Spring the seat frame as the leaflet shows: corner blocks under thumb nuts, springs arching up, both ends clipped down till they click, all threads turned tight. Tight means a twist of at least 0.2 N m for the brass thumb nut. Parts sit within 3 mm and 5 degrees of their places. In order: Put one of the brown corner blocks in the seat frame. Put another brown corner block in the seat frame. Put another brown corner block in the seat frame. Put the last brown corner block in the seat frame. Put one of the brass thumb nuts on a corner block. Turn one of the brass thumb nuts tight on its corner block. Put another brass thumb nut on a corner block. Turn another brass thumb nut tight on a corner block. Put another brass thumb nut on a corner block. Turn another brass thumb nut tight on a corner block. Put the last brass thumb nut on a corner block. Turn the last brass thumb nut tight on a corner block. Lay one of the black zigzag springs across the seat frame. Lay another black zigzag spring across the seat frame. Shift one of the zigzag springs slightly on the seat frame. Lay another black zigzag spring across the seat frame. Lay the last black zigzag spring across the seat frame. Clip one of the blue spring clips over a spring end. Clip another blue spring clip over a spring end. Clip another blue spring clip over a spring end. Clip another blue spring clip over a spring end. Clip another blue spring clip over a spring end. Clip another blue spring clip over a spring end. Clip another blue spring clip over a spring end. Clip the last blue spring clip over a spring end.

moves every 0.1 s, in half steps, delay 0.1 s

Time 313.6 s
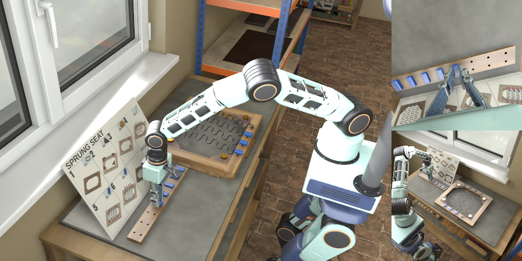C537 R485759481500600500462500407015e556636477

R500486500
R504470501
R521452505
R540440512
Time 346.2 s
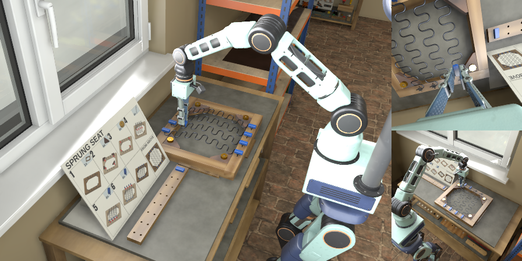C537 R504737576501600499462500408015e564625527

R496514604
R489526600
R481538590
R477542575
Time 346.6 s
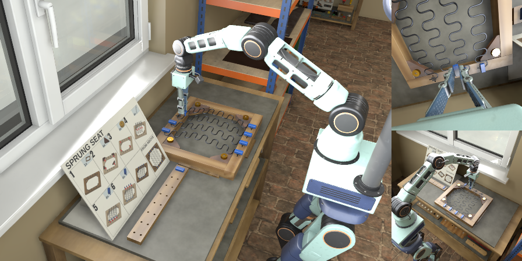C537 R503741595501600499462500408015e562635539

R479536550
R484526529
R491512512
R497504503
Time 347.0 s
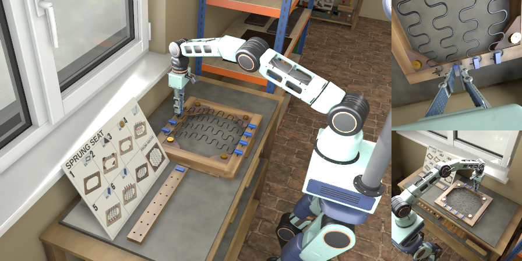C537 R499748605501600499462500408015e561652548

hold
hold
hold
hold
R500504500
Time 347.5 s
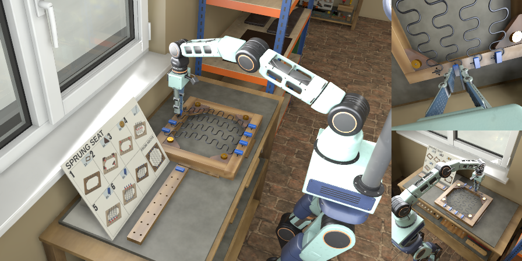C537 R499748605500600500462500408015e561652548

R500510500
R502512500
R502512500
R500512500
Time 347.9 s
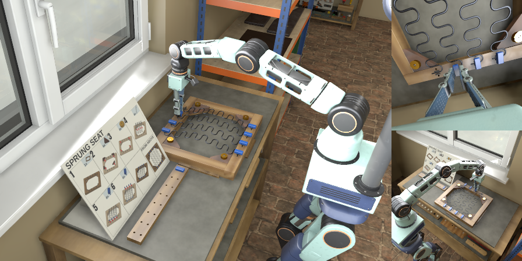C537 R499750605500600500462500408015e561653548

R500512500
R500512500
R500512500
R500510500
